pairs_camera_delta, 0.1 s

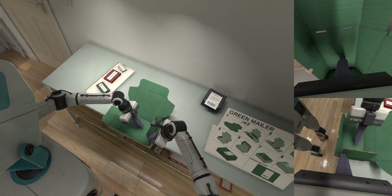R 24 216 915, -39 35 85, 44 -74 51, 0. L -36 172 1040, 45 66 60, 42 -75 51, 0. Base. Camera 1776, 2 -56 -83

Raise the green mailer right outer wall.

R: position x=+1 y=+0 z=+1 rotation rx=+0.1 ry=-0.2 rz=+0.2 | L: position x=-1 y=+6 z=+5 rotation rx=-0.4 ry=-0.2 rz=+0.3 grip=+1
